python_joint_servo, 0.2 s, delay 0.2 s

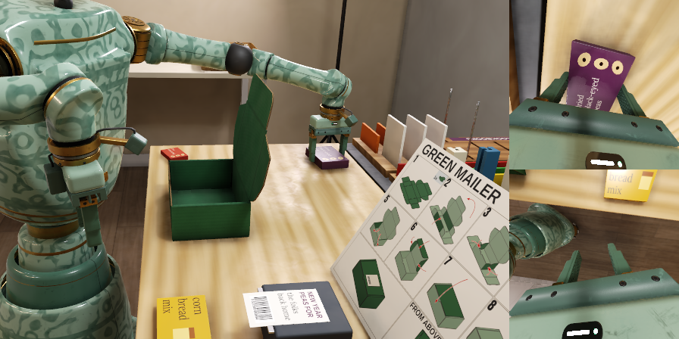R joints 124 78 -110 124 131 -103 28, 402 -338 153, 0 9 -100, 77 -64 -6, 50. L joints 84 50 -80 54 113 -98 -18, 589 478 22, -1 1 -100, -78 -63 0, 84. Torso joints 257. Base. Camera 863 -877 542, -32 87 -39, 93 36 4
right.servo_j([2.160, 1.364, -1.914, 2.171, 2.285, -1.805, 0.482])
right.gripper.move(0.050)
left.servo_j([1.475, 0.875, -1.390, 0.939, 1.965, -1.719, -0.309])
left.gripper.move(0.084)
torso.move(0.257)
base.move(0.000, 0.000, 0.000)

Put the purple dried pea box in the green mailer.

left.servo_j([1.531, 0.899, -1.381, 0.981, 2.007, -1.812, -0.251])
left.gripper.move(0.081)
